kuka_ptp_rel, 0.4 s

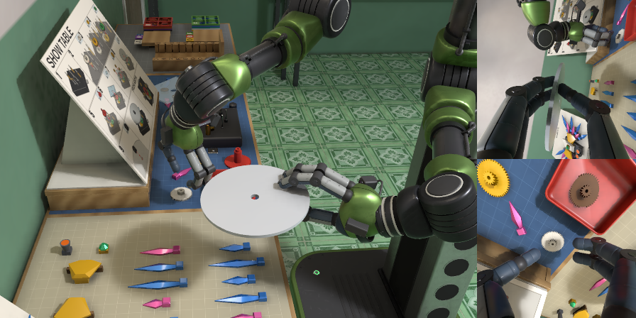R joints -43 35 50 -40 -90 -84, 551 127 44, -1 0 -100, -62 78 0, 44, tips 0 -31 130, 12 30 131, -12 30 131. L joints 66 -21 110 60 -93 -93, 385 336 177, 88 -45 17, 15 -8 -99, 0, tips 0 9 144, 12 -7 146, -12 -6 146. Torso joints 675. Base. Camera 528 928 625, -9 -83 -56, -100 9 2

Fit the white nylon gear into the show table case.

R: PTP_REL {A1 0.16, A2 1.49, A3 -5.17, A4 -0.20, A5 2.92, A6 2.24}
R: GRIP(44.4)
